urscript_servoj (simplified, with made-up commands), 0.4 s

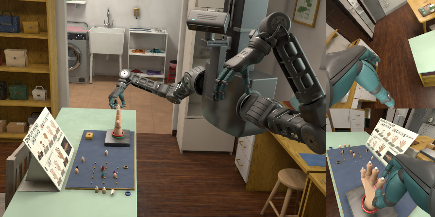R joints -20 52 54 71 92 -98 -51, 292 -678 208, -6 38 -92, 96 29 5, 21, tips 17 22 107, 17 72 108, 6 44 71, -10 40 62. L joints 127 80 -63 109 100 -115 32, 338 408 672, 0 0 -100, -100 0 0, 96, tips 15 12 123, 21 -106 124, 4 -106 125, -13 -107 122. Torso joints 418. Base. Camera 980 1189 980, -44 -83 -35, -89 45 7
right: servoj([-0.3546, 0.9005, 0.9511, 1.2335, 1.6004, -1.7045, -0.8834])
right: rq_move(200)
right: set_thumb([0.017, 0.022, 0.107])
right: set_index([0.017, 0.072, 0.108])
right: set_middle([0.006, 0.044, 0.071])
right: set_ring([-0.010, 0.040, 0.062])
left: servoj([2.2112, 1.3946, -1.0967, 1.9103, 1.7370, -2.0112, 0.5517])
left: rq_move(0)
left: set_thumb([0.015, 0.012, 0.123])
left: set_index([0.021, -0.106, 0.124])
left: set_middle([0.004, -0.106, 0.125])
left: set_ring([-0.013, -0.107, 0.122])
set_torso([0.418])
set_base([0.000, 0.000, 0.0000])

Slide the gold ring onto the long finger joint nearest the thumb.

right: servoj([-0.3986, 0.8134, 1.0340, 1.5397, 1.5674, -1.6789, -0.6053])
right: rq_move(199)
right: set_thumb([0.017, 0.021, 0.107])
right: set_middle([0.006, 0.044, 0.073])
right: set_ring([-0.010, 0.040, 0.065])
